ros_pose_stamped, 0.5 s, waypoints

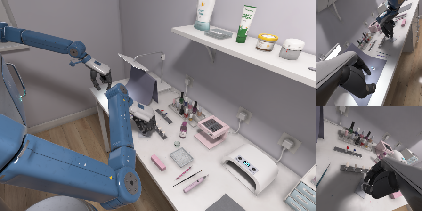R 655 15 55, 1 0 -100, 87 -50 1, 9, tips 22 51 177, 34 81 178, 9 81 178, -14 57 94, -30 56 85. L 571 392 150, 1 0 -100, -82 57 0, 19, tips 21 -38 176, 22 -95 178, 9 -62 105, -14 -57 93, -30 -56 84. Camera 262 -666 779, 47 66 -59, 83 -56 3
right_pose: {position: {x: 0.6550, y: 0.0147, z: 0.0545}, orientation: {x: 0.865, y: 0.502, z: 0.003, w: 0.002}}
right_gripper: {position: 0.0088}
right_thumb: {thumb_x: 0.0217, thumb_y: 0.0511, thumb_z: 0.1772}
right_index: {index_x: 0.0339, index_y: 0.0810, index_z: 0.1784}
right_middle: {middle_x: 0.0088, middle_y: 0.0813, middle_z: 0.1775}
right_ring: {ring_x: -0.0137, ring_y: 0.0567, ring_z: 0.0939}
right_little: {little_x: -0.0303, little_y: 0.0555, little_z: 0.0847}
left_pose: {position: {x: 0.5712, y: 0.3920, z: 0.1504}, orientation: {x: -0.462, y: 0.887, z: 0.000, w: 0.005}}
left_gripper: {position: 0.0194}
left_thumb: {thumb_x: 0.0213, thumb_y: -0.0378, thumb_z: 0.1764}
left_index: {index_x: 0.0218, index_y: -0.0952, index_z: 0.1777}
left_middle: {middle_x: 0.0091, middle_y: -0.0618, middle_z: 0.1051}
left_ring: {ring_x: -0.0139, ring_y: -0.0568, ring_z: 0.0934}
left_little: {little_x: -0.0302, little_y: -0.0559, little_z: 0.0842}

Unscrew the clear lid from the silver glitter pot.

right_pose: {position: {x: 0.6542, y: 0.0131, z: 0.0318}, orientation: {x: 0.865, y: 0.502, z: 0.003, w: 0.002}}
right_gripper: {position: 0.0085}
right_thumb: {thumb_x: 0.0216, thumb_y: 0.0513, thumb_z: 0.1766}
right_index: {index_x: 0.0339, index_y: 0.0812, index_z: 0.1779}
right_middle: {middle_x: 0.0088, middle_y: 0.0814, middle_z: 0.1774}
right_ring: {ring_x: -0.0138, ring_y: 0.0567, ring_z: 0.0940}
right_little: {little_x: -0.0301, little_y: 0.0556, little_z: 0.0847}
left_pose: {position: {x: 0.5711, y: 0.3918, z: 0.1506}, orientation: {x: -0.462, y: 0.887, z: 0.000, w: 0.005}}
left_gripper: {position: 0.0192}
left_thumb: {thumb_x: 0.0213, thumb_y: -0.0372, thumb_z: 0.1768}
left_index: {index_x: 0.0216, index_y: -0.0947, index_z: 0.1776}
left_middle: {middle_x: 0.0092, middle_y: -0.0611, middle_z: 0.1045}
left_ring: {ring_x: -0.0140, ring_y: -0.0569, ring_z: 0.0933}
left_little: {little_x: -0.0298, little_y: -0.0559, little_z: 0.0842}
